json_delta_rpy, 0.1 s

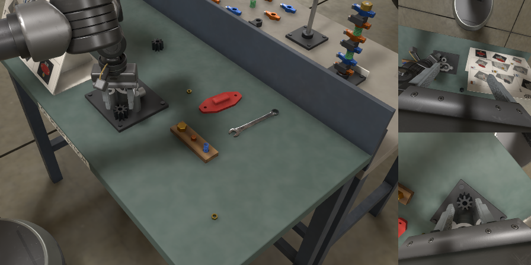R 553 -180 60, 0 0 -100, -81 59 0, 50. L 457 -8 367, 0 0 -100, 0 100 0, 110. Base. Camera 201 -953 803, 44 54 -72, 79 -62 2

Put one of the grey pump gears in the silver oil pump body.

{"right": {"position": {"x": -0.3, "y": 0.6, "z": -3.3}}}
